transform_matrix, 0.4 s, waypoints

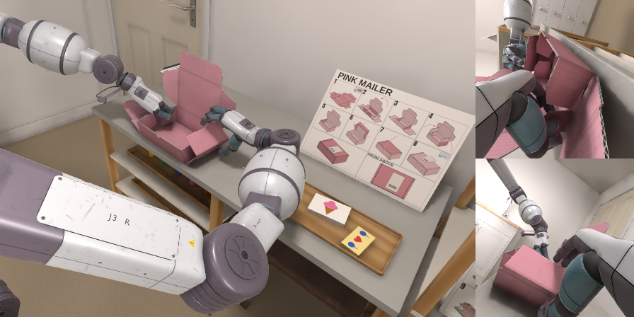R 770 -99 80, 0 72 -70, 1 70 72, 90, tips 21 3 153, 30 113 155, 6 113 154. L 790 146 39, 69 -9 -72, 6 100 -7, 0, tips 24 -46 133, 28 -64 135, 8 -56 79. Base. Camera 135 -665 641, 64 47 -60, 64 -76 9
right matrix: -1.000 0.011 0.004 0.770 0.011 0.698 0.716 -0.099 0.006 0.716 -0.698 0.080; gripper: 0.090; thumb: 0.021 0.003 0.153; index: 0.030 0.113 0.155; middle: 0.006 0.113 0.154
left matrix: -0.724 0.063 0.687 0.790 -0.002 0.996 -0.093 0.146 -0.690 -0.068 -0.721 0.039; gripper: 0.000; thumb: 0.024 -0.046 0.133; index: 0.028 -0.064 0.135; middle: 0.008 -0.056 0.079
base: 0.000 0.000 0.000

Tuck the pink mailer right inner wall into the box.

right matrix: -1.000 0.020 0.001 0.770 0.014 0.698 0.716 -0.090 0.013 0.716 -0.698 0.076; gripper: 0.085; thumb: 0.021 0.007 0.153; index: 0.030 0.110 0.155; middle: 0.006 0.109 0.154
left matrix: -0.727 0.063 0.683 0.791 0.001 0.996 -0.090 0.146 -0.686 -0.065 -0.725 0.035; thumb: 0.027 -0.062 0.124; index: 0.031 -0.048 0.125
